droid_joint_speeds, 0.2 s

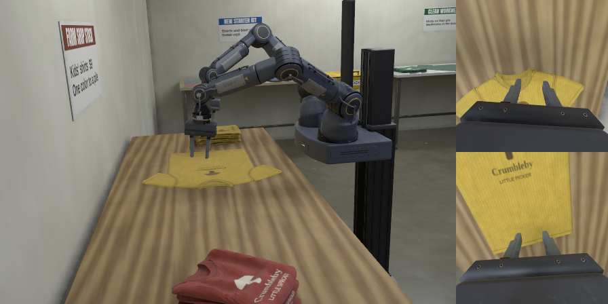R joints -11 45 0 80 -26 55 -56, 572 -131 160, 11 0 -99, 98 -16 11, 43. L joints 19 53 31 67 -50 66 -83, 625 256 138, 11 0 -99, 97 -23 11, 44. Torso joints 562. Base. Camera 688 1838 588, -10 -96 -27, -99 12 -5

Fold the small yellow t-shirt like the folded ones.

[0.32, 0.27, 0.05, -0.37, 0.02, 0.09, -0.47, 0.61, -0.17, 0.31, -0.11, -0.36, 0.01, 0.12, 0.17, 0.60, 0.000, 0.000, 0.000, 0.00]
